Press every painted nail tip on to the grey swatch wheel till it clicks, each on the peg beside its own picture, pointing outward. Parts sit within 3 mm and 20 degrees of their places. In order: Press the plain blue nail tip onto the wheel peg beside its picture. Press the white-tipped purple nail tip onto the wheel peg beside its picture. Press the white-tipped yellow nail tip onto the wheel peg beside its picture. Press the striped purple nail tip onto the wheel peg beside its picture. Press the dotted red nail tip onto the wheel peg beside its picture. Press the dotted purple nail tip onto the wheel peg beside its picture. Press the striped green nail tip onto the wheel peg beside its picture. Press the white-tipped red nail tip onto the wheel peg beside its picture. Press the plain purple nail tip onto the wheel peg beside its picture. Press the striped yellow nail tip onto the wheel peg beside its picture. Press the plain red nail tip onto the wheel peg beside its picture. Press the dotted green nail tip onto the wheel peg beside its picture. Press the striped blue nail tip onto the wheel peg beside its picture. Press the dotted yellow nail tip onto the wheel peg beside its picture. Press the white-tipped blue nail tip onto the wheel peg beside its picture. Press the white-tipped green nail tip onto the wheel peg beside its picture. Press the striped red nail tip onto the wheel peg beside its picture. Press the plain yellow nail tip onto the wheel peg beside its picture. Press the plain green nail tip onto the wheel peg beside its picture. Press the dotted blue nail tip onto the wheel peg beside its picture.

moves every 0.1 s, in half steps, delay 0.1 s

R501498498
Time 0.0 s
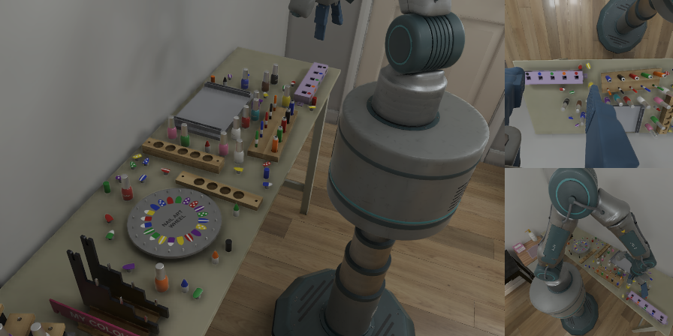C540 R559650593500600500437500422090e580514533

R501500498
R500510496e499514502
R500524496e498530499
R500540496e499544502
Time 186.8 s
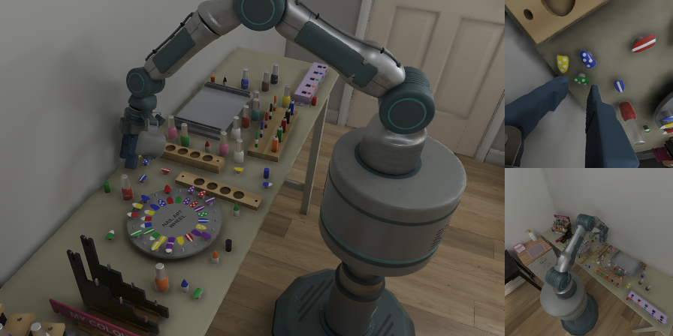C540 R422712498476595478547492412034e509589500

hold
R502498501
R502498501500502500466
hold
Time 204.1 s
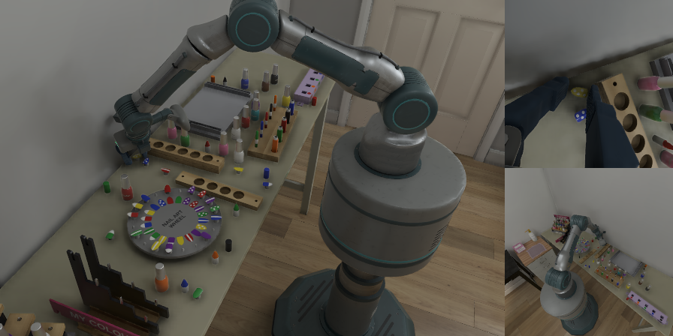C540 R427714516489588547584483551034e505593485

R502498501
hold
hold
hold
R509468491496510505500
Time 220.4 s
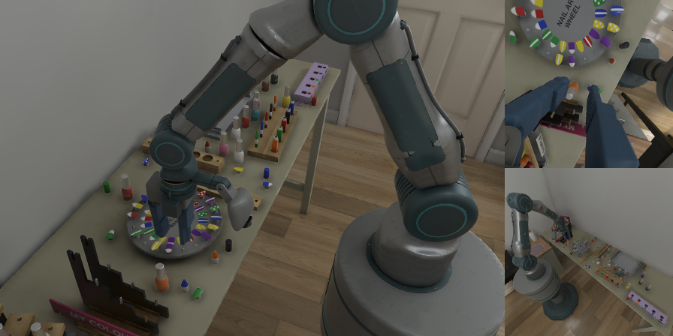C540 R472684412500600500596500471034e537550406

R566500592499496497500
R568508597500496496500
R569510595500496496500
R569514595500496496500
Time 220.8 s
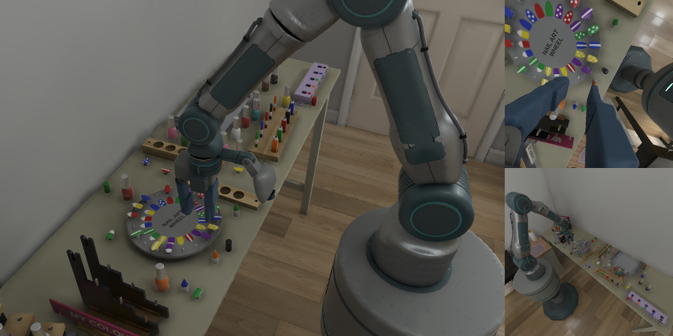C540 R484684430502600499596498473034e543548414

R568518597502496496500
R569526595502496496500
R567532594502496496500
R566538592502494496500
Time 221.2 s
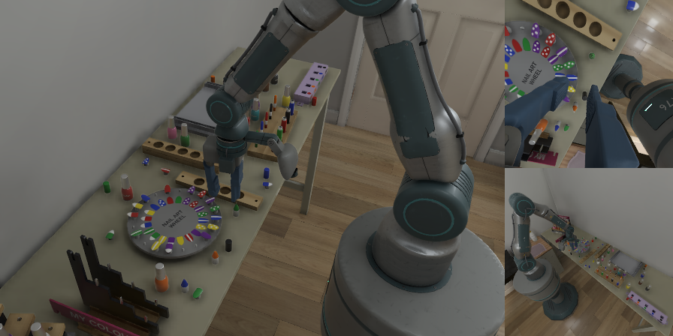C540 R498688450504600499597496476034e546548424

R564542591502494496500
R565546589500496496500
R562550590502496496500
R561552587502496496500
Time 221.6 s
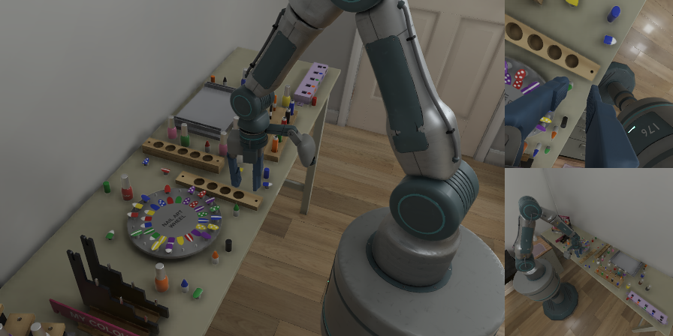C540 R511697468506600498598493480034e546552437

R557550583501496498500
R543542564
R529532542503498499500
R514516517
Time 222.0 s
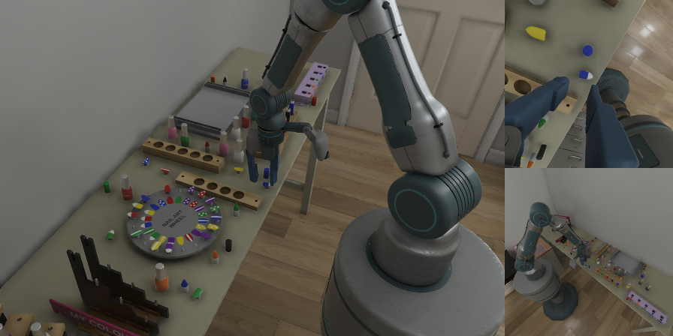C540 R522707485507600497598492482034e547559451

hold
R500498500
hold
hold
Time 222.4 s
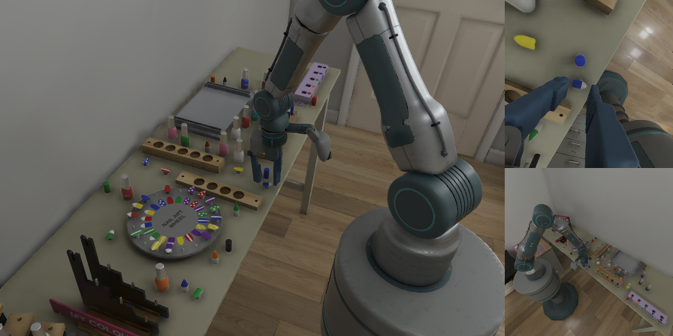C540 R524710487508600498598492483034e547561454

hold
R499498497
R498498495
hold
hold
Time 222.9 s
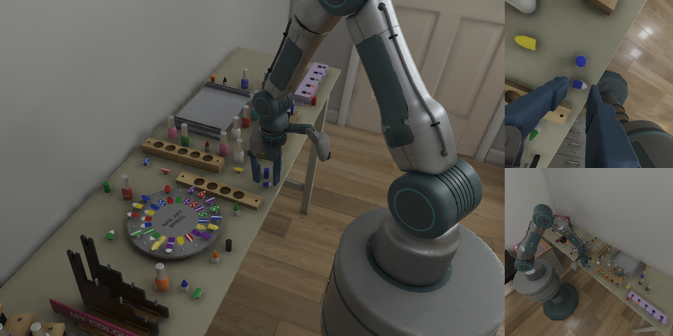C540 R523710487508600499598492483034e547561454

hold
R503504503500496500500
R504510506501494498500
R504518506501494498500
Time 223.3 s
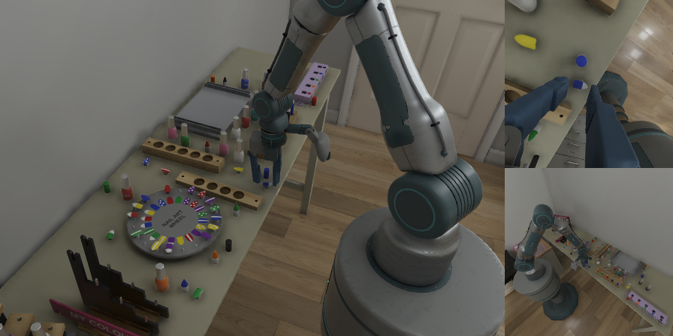C540 R524711488508600499598492485034e547561454

R502520501500498500500
R501516498
R498508499
hold
